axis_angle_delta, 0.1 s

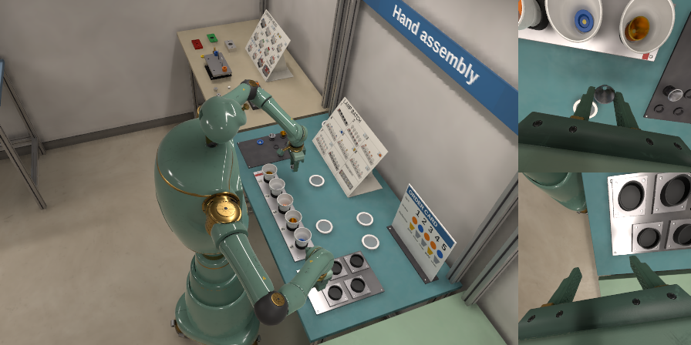R 330 -357 154, -1 0 -100, 96 30 -1, 85. L 419 300 111, 1 0 -100, -10 99 0, 34. Base. Camera -2 -1026 1547, 13 67 -73, 99 -17 2

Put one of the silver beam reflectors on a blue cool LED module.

right position: 0.0 0.0 0.0
left position: -0.7 -5.4 0.7; rotation: -0.05 0.08 -1.00 2.5; gripper: 2.9
base: 0.0 0.0 0.0
